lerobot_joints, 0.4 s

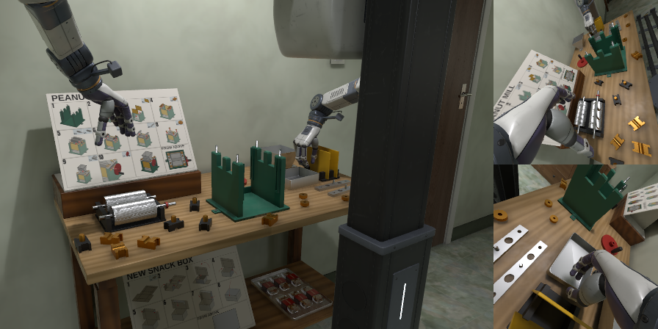R joints 35 32 -38 43 77 -73 -105, 522 -354 851, 1 -17 -98, -7 98 -17, 22, tips 15 28 124, 23 66 125, 6 65 125, -10 40 66, -22 39 60. L joints 70 88 -103 106 117 -33 -62, 409 391 1049, 1 0 -100, -57 82 0, 96, tips 15 12 123, 21 -106 124, 4 -106 125, -13 -107 122, -28 -104 102. Torso joints 925. Base. Camera -586 644 1261, 81 -52 -28, -54 -84 1
{"right_j1.pos": 34.9, "right_j2.pos": 32.4, "right_j3.pos": -38.1, "right_j4.pos": 43.5, "right_j5.pos": 77.2, "right_j6.pos": -72.8, "right_j7.pos": -105.4, "right_grip.pos": 23, "right_thumb_x.pos": 15.1, "right_thumb_y.pos": 28.5, "right_thumb_z.pos": 124.5, "right_index_x.pos": 23.4, "right_index_y.pos": 65.6, "right_index_z.pos": 125.5, "right_middle_x.pos": 6.0, "right_middle_y.pos": 64.9, "right_middle_z.pos": 125.2, "right_ring_x.pos": -10.1, "right_ring_y.pos": 40.4, "right_ring_z.pos": 66.0, "right_little_x.pos": -21.6, "right_little_y.pos": 39.2, "right_little_z.pos": 59.5, "left_j1.pos": 70.4, "left_j2.pos": 87.9, "left_j3.pos": -102.7, "left_j4.pos": 106.0, "left_j5.pos": 117.2, "left_j6.pos": -33.0, "left_j7.pos": -61.8, "left_grip.pos": 100, "left_thumb_x.pos": 15.1, "left_thumb_y.pos": 12.0, "left_thumb_z.pos": 123.1, "left_index_x.pos": 21.1, "left_index_y.pos": -105.7, "left_index_z.pos": 124.2, "left_middle_x.pos": 4.0, "left_middle_y.pos": -106.2, "left_middle_z.pos": 125.3, "left_ring_x.pos": -12.5, "left_ring_y.pos": -106.9, "left_ring_z.pos": 121.5, "left_little_x.pos": -28.1, "left_little_y.pos": -104.4, "left_little_z.pos": 102.2, "t1.pos": 925.3, "forward.pos": 0.0, "left.pos": 0.0, "turn_left.pos": 0.0}

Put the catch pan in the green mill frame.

{"right_j1.pos": 35.2, "right_j2.pos": 31.5, "right_j3.pos": -38.1, "right_j4.pos": 41.2, "right_j5.pos": 77.2, "right_j6.pos": -72.2, "right_j7.pos": -106.8, "right_grip.pos": 23, "right_thumb_x.pos": 15.2, "right_thumb_y.pos": 28.3, "right_thumb_z.pos": 124.5, "right_index_x.pos": 23.4, "right_index_y.pos": 65.8, "right_index_z.pos": 125.5, "right_middle_x.pos": 6.0, "right_middle_y.pos": 65.1, "right_middle_z.pos": 125.3, "right_ring_x.pos": -10.1, "right_ring_y.pos": 40.8, "right_ring_z.pos": 66.0, "right_little_x.pos": -21.2, "right_little_y.pos": 39.1, "right_little_z.pos": 60.2, "left_j1.pos": 70.4, "left_j2.pos": 87.9, "left_j3.pos": -102.8, "left_j4.pos": 106.0, "left_j5.pos": 116.9, "left_j6.pos": -33.1, "left_j7.pos": -61.3, "left_grip.pos": 100, "left_thumb_x.pos": 15.1, "left_thumb_y.pos": 12.0, "left_thumb_z.pos": 123.1, "left_index_x.pos": 21.1, "left_index_y.pos": -105.7, "left_index_z.pos": 124.2, "left_middle_x.pos": 4.0, "left_middle_y.pos": -106.2, "left_middle_z.pos": 125.3, "left_ring_x.pos": -12.5, "left_ring_y.pos": -106.9, "left_ring_z.pos": 121.5, "left_little_x.pos": -28.1, "left_little_y.pos": -104.4, "left_little_z.pos": 102.2, "t1.pos": 925.3, "forward.pos": 0.0, "left.pos": 0.0, "turn_left.pos": 0.0}
